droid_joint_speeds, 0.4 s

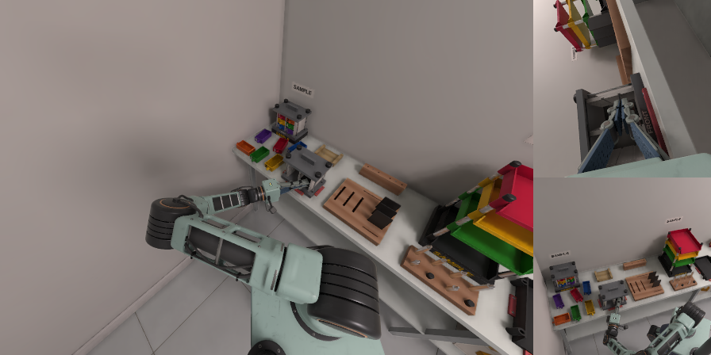R joints -70 88 -44 102 -29 59 58, 454 -58 27, 22 -98 1, 1 -1 -100, 1. Torso joints 339. Base. Camera -4 131 648, 63 -3 -78, -6 -100 0

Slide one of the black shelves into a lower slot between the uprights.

[0.00, -0.01, 0.00, 0.00, -0.01, 0.00, -0.01, 0.90, 0.000, 0.000, 0.000, 0.000]
